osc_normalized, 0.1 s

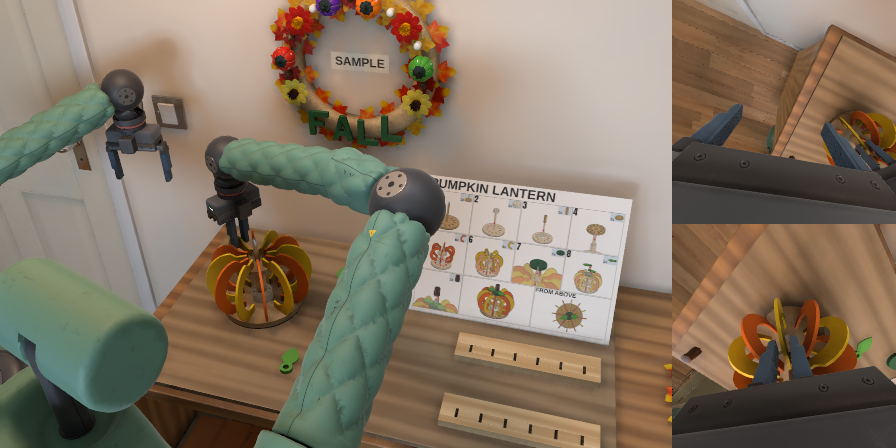R 667 321 159, 0 0 -100, 97 -23 0, 17. L 640 574 265, 0 0 -100, 42 -91 0, 110. Camera -173 -580 1022, 66 49 -57, 57 -82 -5

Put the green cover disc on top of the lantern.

[0.048, -0.054, 0.099, -0.022, 0.002, 0.125, 0.68, -0.003, 0.000, 0.002, 0.000, 0.000, 0.000, -1.00]
